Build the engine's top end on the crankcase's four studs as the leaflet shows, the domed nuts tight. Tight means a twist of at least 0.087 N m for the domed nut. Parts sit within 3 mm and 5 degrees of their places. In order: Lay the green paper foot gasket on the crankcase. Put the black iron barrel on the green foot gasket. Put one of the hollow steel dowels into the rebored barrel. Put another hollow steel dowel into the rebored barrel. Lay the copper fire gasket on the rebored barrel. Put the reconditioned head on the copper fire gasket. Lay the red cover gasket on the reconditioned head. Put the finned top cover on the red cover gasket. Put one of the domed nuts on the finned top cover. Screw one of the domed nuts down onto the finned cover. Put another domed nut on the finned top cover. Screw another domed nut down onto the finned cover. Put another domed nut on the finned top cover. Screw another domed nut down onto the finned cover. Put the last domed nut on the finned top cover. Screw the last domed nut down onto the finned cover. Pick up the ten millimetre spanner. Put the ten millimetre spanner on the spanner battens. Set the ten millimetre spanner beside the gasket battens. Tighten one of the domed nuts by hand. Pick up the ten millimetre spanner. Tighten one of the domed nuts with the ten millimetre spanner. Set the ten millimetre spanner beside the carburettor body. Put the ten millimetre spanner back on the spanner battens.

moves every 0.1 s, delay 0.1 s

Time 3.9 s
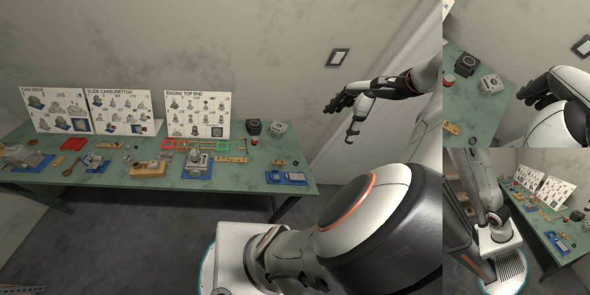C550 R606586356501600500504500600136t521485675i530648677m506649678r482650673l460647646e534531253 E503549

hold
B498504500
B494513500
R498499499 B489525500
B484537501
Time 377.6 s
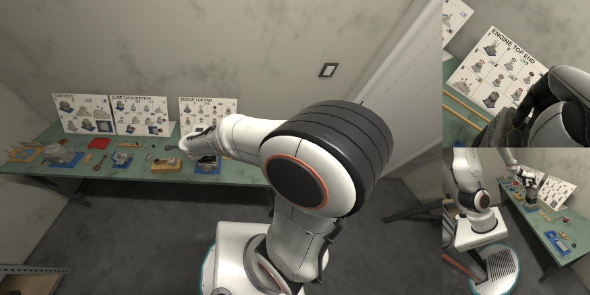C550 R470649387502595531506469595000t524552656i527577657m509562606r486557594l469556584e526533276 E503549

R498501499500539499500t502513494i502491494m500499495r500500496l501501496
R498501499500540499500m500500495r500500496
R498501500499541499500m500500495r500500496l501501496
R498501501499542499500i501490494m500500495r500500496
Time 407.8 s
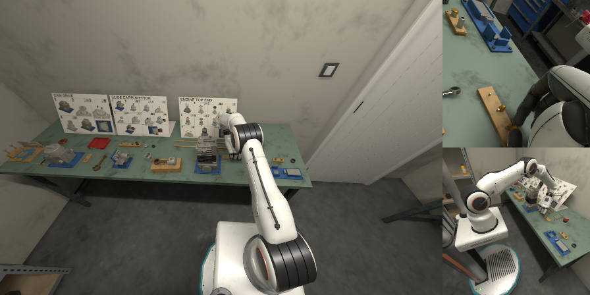C550 R526703403503600495554494416000t525552654i526578656m509563592r486559582l469559574e523593342 E503549

R501460500
R501452499
R500448498
R500447499
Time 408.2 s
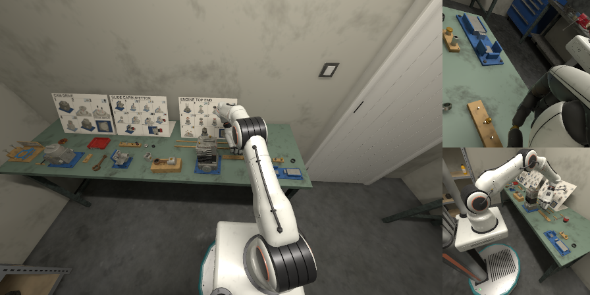C550 R526687403503600496554495416000t525552654i526578656m509563592r486560582l469558574e523584338 E503549

R499446499499499499500
R495448497499495499500
R490449494499491500500
R484450490499487500500
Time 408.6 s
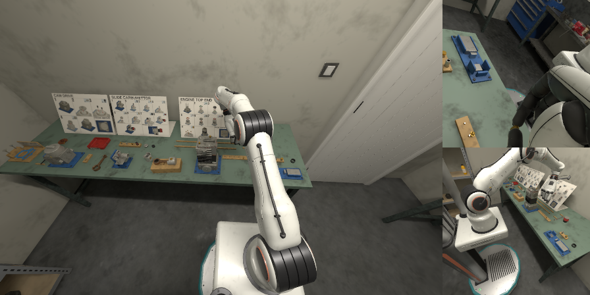C550 R525664403503600496557495418000t525552654i526578656m509563592r486560582l469558574e524574333 E503549

R478453487499483499500
R470462484499476499500
R462474481499470499500
R456487478500465499500
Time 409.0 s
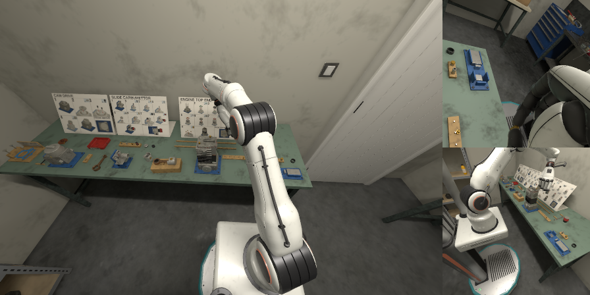C550 R516644398503600497577495436000t525552654i526578656m509563592r486560582l469558574e519561322 E503549

R453497476500463499500
R454503476500463499500
R456506477500465500500
R463507479500470501500
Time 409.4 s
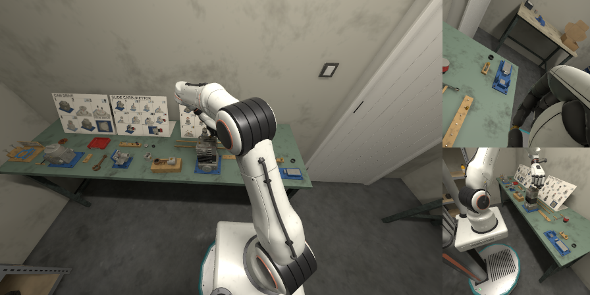C550 R496642389506600499599494485000t525552654i526578656m509563592r486560582l469558574e512550306 E503549

R474506485500478501500
R484504491500487501500
R494501496500494501500
R500500498500499501500
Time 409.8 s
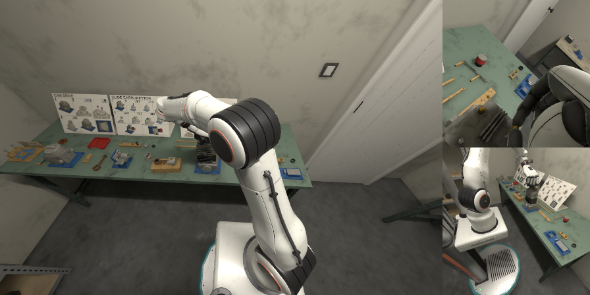C550 R484645383507600501598493520000t525552654i526578656m509563592r486560582l469558574e510545297 E503549

hold
hold
R501503500
R501507500
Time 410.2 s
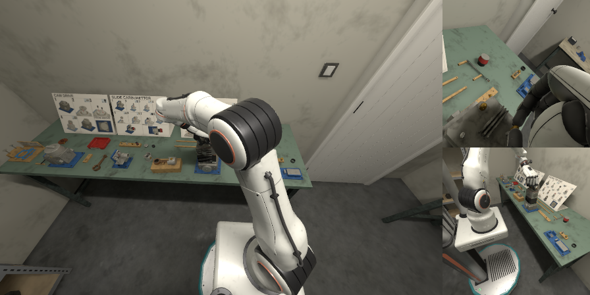C550 R483646382506600501598494521000t525552654i526578656m509563592r486560582l469558574e510545296 E503549

R501507499
R501504498
R501503498
R501504499
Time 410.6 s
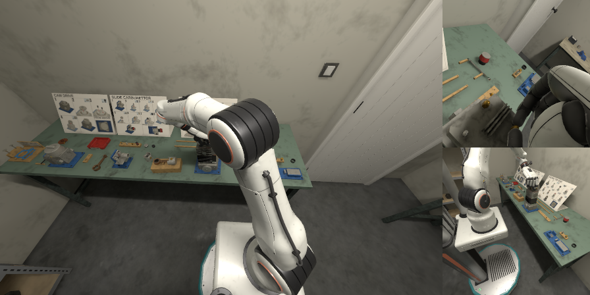C550 R483648382506600501598494521000t525552654i526578656m509563592r486560582l469558574e510545297 E503549

hold
hold
hold
hold
R500499500500515503500t502506498i501494498
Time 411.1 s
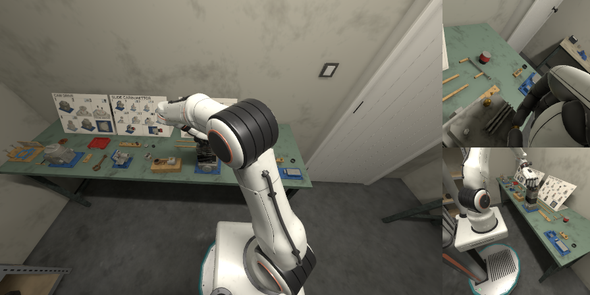C550 R483650382506600501598494521000t524552654i526578656m509563592r486560582l469558574e509546297 E503549

R500498500500530507500t502510496i502491496
R501498500502540515500i502490495m500500499r499501499
R502498499504546520500m500500498r499501498l500501499
R501498499505549516500i501489494
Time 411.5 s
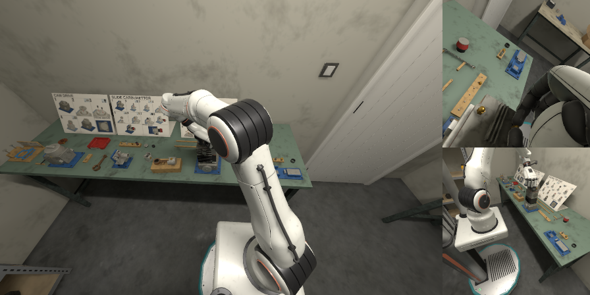C550 R483649382495600503598505483000t525553654i527579657m509563591r486560581l469558574e510548303 E503549

R499498499504551509500
R498499499502553504500m500501499
R498499500500553502500
R498499501500549501500
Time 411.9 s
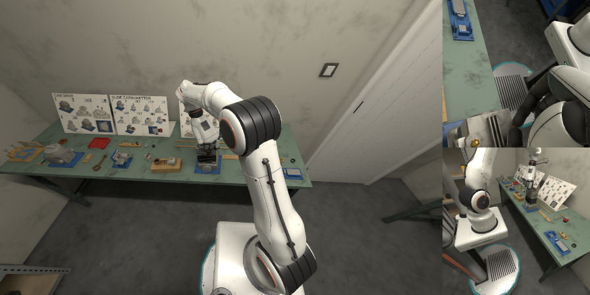C550 R481649383488598518558522421000t526553654i526579657m510564590r485561580l469560573e514550308 E503549

R499499501500541501500
R500498501500524502500
R501498500500508502500
hold
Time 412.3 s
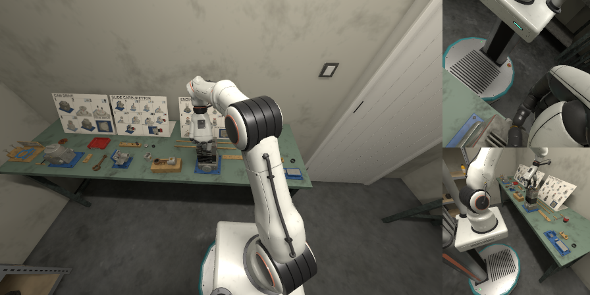C550 R481649383500598521504521402000t526553654i526579657m509564589r485561580l469560573e517552312 E503549

hold
R501496500t500504498i501494497
R501494500t500499500i500499500
R501492500501499500500i500501500
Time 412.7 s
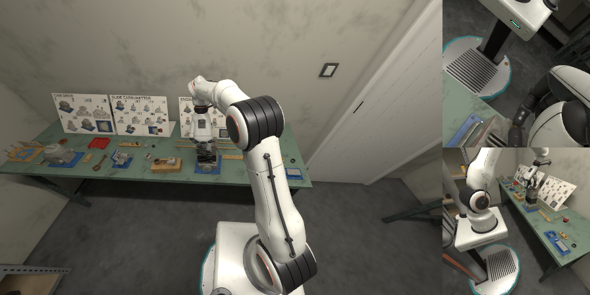C550 R481649383499598521503521402000t526553654i526579657m509564589r485561580l469560573e517552312 E503549

R501492499501495500500t500498500i500502500
R502494499500478500500t500497500i500503499
R503497498500461500500t500496500i500504499m500500501r500500501l500500501
R503499498500450500500t499496500i499505499m500499507r500498506l500500504
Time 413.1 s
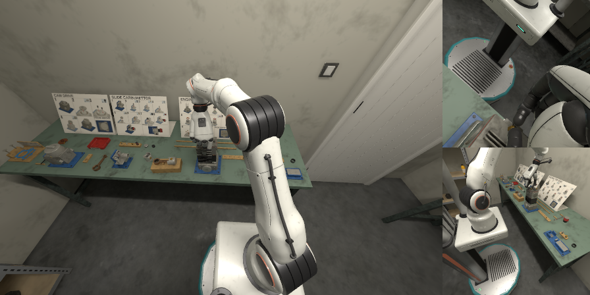C550 R481646383495598522517522404000t526552654i526581657m509564589r485561580l469560573e517551310 E503549

R504499498500445499500t499498501m500499508r500498505l501497507
R503499499497445495500m499500508r501496506l502495506
R502499500495446490500m499501506r501497505l502497505
R500500500494448482500i500499500m500500503r501498505l501498504
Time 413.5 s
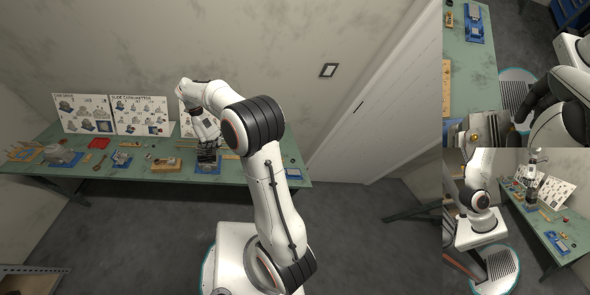C550 R482646383483598511580520444005t525548654i525586656m509563597r486558586l469556579e514548305 E503549

R499501499496450475500i500499500m500500503r500500503l500501504
R498500498501450472500m500500503r500500503l500500502
R500498498506451474500l500501502
R501497498507451483500m500500503r499501502
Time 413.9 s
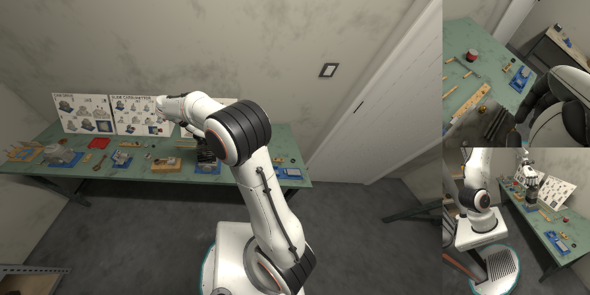C550 R483647382511599502598489516005t525548655i525586657m509563601r486556591l470555584e507547298 E503549

R502498498506452491500r499501502
R503499498504454497500m500499502
R502500498502458500500m500499502
R502500498501461501500
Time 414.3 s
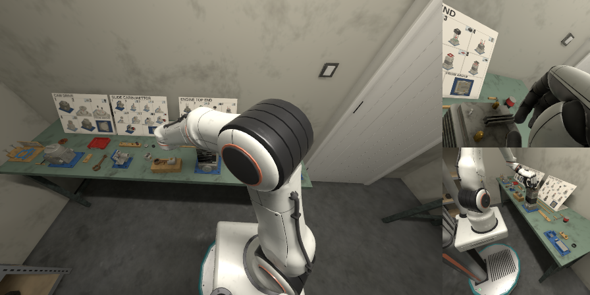C550 R484646384520595523561470574005t525548655i525586657m509563604r486557593l469556585e517537283 E503549

R502502499500462501500
R502505499500463502500
R502506498500469502500
R503505496500483501500
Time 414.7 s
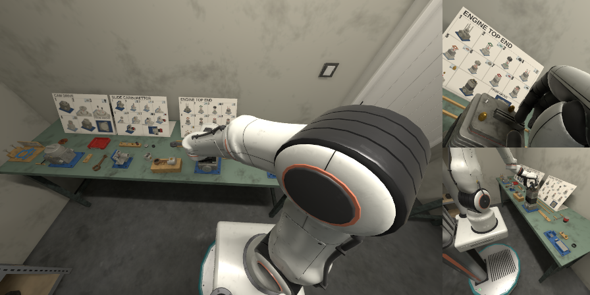C550 R483647385504595530511470595004t524548654i525586657m509562605r486557594l469556585e532531271 E503549

R502504497500495501500t499498501
R501502499
hold
Rt500504500i500496500
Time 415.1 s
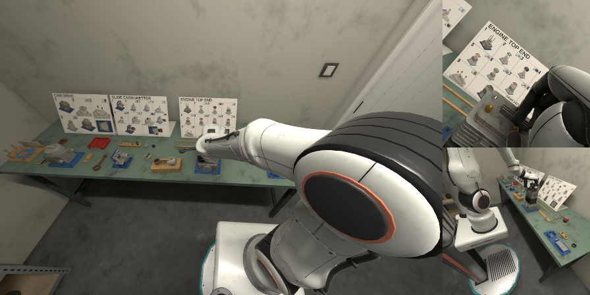C550 R483648384499595530496470595005t524548654i525586657m509562605r486557594l469556585e535531268 E503549

R501501499t500505500i500495500
hold
Rt500503500i501495500
R501499500500501500500t500498500i500495500
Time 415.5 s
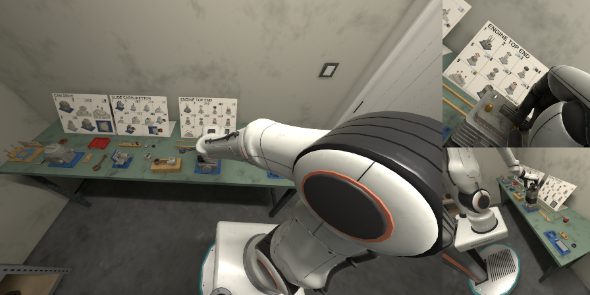C550 R483649384499595530497470595000t524552655i526582657m509562605r486557594l469556585e535531268 E503549

Ri500495500
R501500500501506500500t500502498i500498498
R501499500501519500500t501507497i501495496m500500496r500501496l501500497
R499499499500530500500t502511495i502492494r500500496l501501496
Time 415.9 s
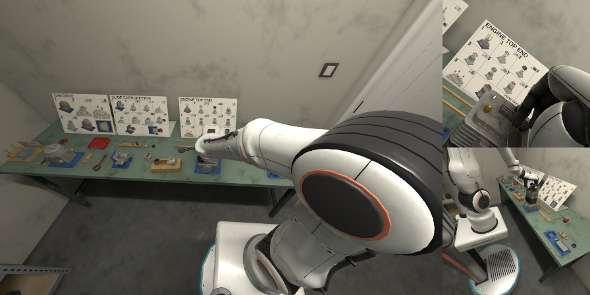C550 R483648384500595530501470595000t524550654i526578657m509562605r486557594l469556585e534531269 E503549

R498500499500537500500m500500495r500500496
R498500500500539499500t502511496i501493497m500500495r500500496l501501496
R498500500499540499500r500501496
R498500501499542499500t502511495m500500496r500501496l501501497
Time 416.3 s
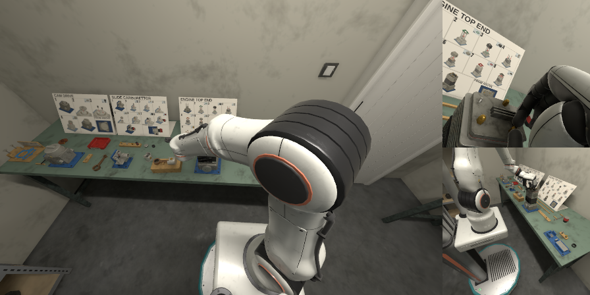C550 R484648384514595527547469583000t524551654i527577655m509562599r486557589l470557580e522535279 E503549

R499501501498544502500m500500496r500501496l500501497
R500502502495545509500
R501502502493545517500m500500496r500501496l500501497
R502502502495545522500i502492496m500500496r500501496l500501497
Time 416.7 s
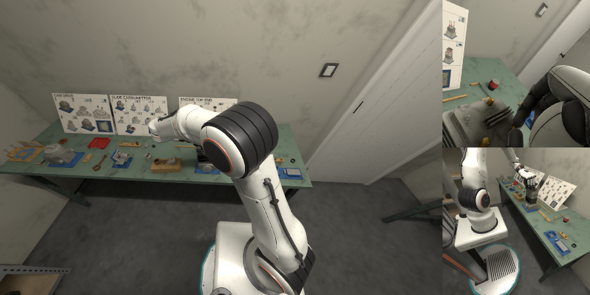C550 R484648383521597511590476537000t524553654i526578656m509562594r486558584l470558576e507545294 E503549

R503501501499545525500
R502500500503545525500m500501497r499502498l500500498
R501500499505545520500
R500499500504547511500
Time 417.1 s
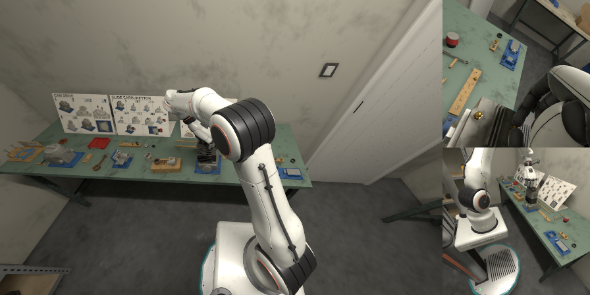C550 R482649382490599505595511472000t524553654i527578656m510562590r486559580l469559573e511548303 E503549

R498499501502550505500
R498500501501551502500
R499500501500549501500
R499500502500545501500
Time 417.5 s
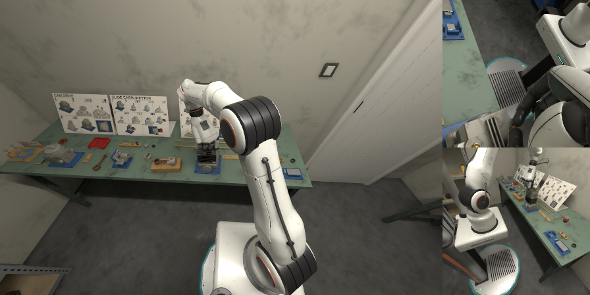C550 R481649383489598519550522416000t525553654i527578656m510563589r485560580l469559573e515550309 E503549

R500500502500535501500
R501500501500518501500
hold
hold
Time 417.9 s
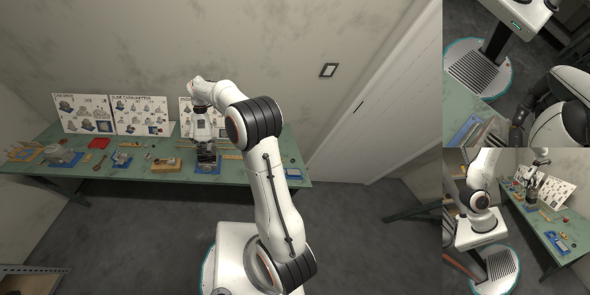C550 R481649383500598521504521402000t525553654i527578656m510563589r485560580l469559573e517552312 E503549

R502497500t501508496i501492496m500501500r500501499
R502495500t500503499i500497499
R502493500501499501500t500499500i500500499m500499500r500499500
R502492500501495501500t500498500i500501499m500499500r500499500
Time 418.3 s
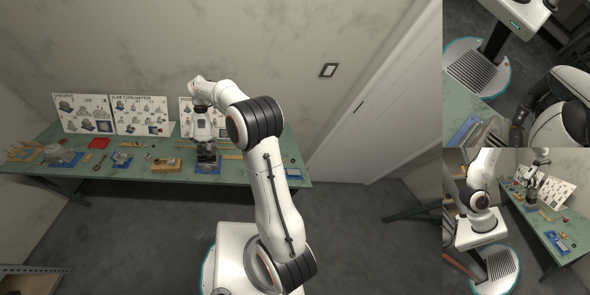C550 R481648383500598521504521402000t525554654i527579657m509564589r486561579l469559573e517552312 E503549

R502494499501479500500t500496500i500502499
R502497499500461500500t500496500i500504500m500500502r500500501l500499501
R503499498500450500500t500496501i499506501m500499508r500497504l501498505
R504499498500445499500m500499508r500498508l501498504
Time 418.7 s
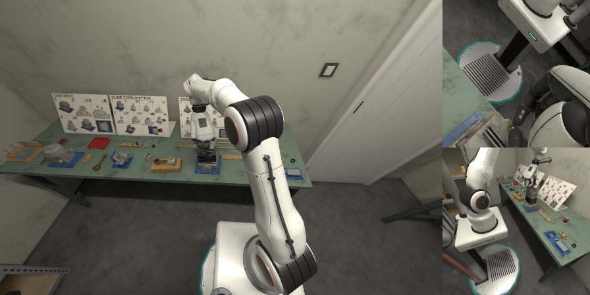C550 R481646383492597521533522408000t525551654i527581656m510563589r486560580l469559573e516551310 E503549

R504499499497445495500m499500509l501498508
R503499500495446490500m499500508r500500504
R500500501495449482500m499500507r500500503l500500504
R499501499496450476500r500500503l501500502
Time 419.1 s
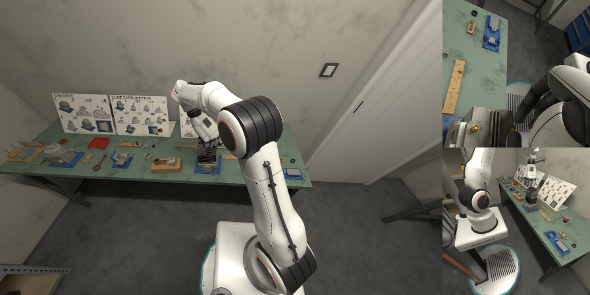C550 R482646383485599506591516461005t525548655i526586657m509562600r486557588l469556581e513548304 E503549

R498500498501450472500m500500502r500500503l501500502
R499498498506450474500r500500503l501500502
R501497498507451482500m500500501r500500503l501500502
R502498499506452491500
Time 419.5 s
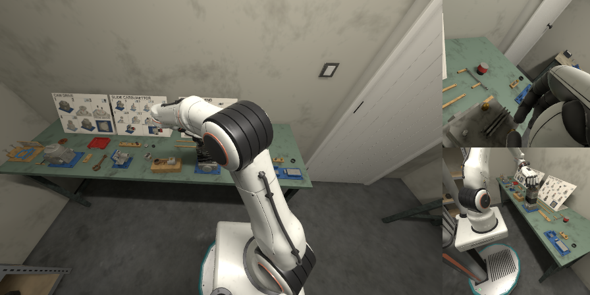C550 R484646383519598507592480534005t525548655i526586657m509562605r486557591l470556583e508545295 E503549

R503499499504454497500
R502499497502458500500r500500501
R502500498501461501500
R502502499501462501500
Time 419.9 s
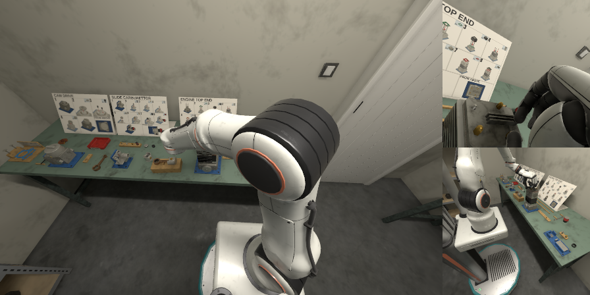C550 R484646384516595525549470582005t525548655i526586657m509562605r486557593l470556585e522535279 E503549

R502505499500462502500
R502507498500469502500
R503505497500484501500
R502504497500495501500
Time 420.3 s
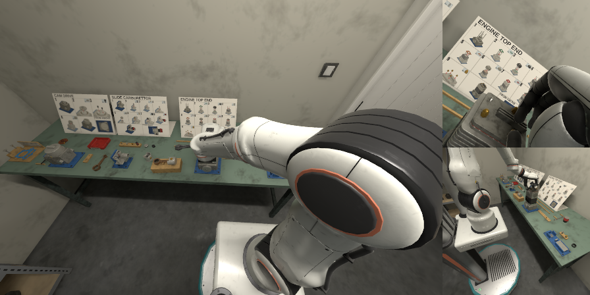C550 R483647385501595530501470595003t525549653i526586657m509562605r486557594l470556585e534531269 E503549

hold
hold
Rt500504500i500495500
R501501500
